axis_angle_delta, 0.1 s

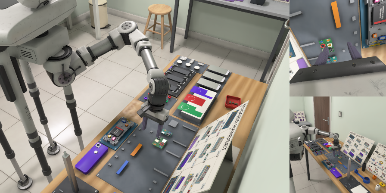R 697 -36 57, -4 -15 -99, -98 17 1, 60. Base. Camera 918 -726 870, -26 71 -65, 93 37 3

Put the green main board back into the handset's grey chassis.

position: 3.5 -0.7 -1.6; rotation: 0.98 -0.20 0.00 7.8
base: 0.0 0.0 0.0
